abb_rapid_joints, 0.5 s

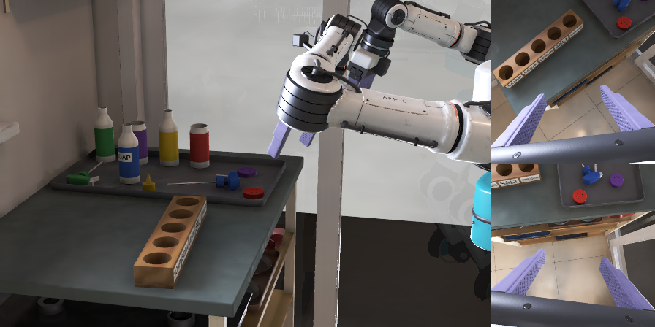R joints 95 31 -73 99 80 -98 56, 527 -107 250, 34 6 -94, 18 -98 0, 97. L joints 107 46 -86 116 84 -90 68, 490 173 251, 43 -1 -90, -3 -100 0, 97. Torso joints 338. Base. Camera -350 1401 701, 58 -75 -31, -79 -61 0
T_ROB_R: MoveAbsJ [95.5,30.6,-73.2,98.7,80.4,-97.9,56.0], vmax, fine, tool0;
T_ROB_R: g_MoveTo 97.0;
T_ROB_L: MoveAbsJ [107.0,46.2,-86.1,116.2,83.8,-89.8,68.0], vmax, fine, tool0;
T_ROB_L: g_MoveTo 97.0;
Set_torso [338.1];
Set_base [0.0,0.0,0.0];

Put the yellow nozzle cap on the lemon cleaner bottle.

T_ROB_R: MoveAbsJ [95.6,30.1,-73.3,98.4,80.3,-98.0,56.2], vmax, fine, tool0;
T_ROB_L: MoveAbsJ [106.9,46.8,-86.0,116.6,83.8,-89.8,67.8], vmax, fine, tool0;
Set_base [0.0,0.0,-5.4];
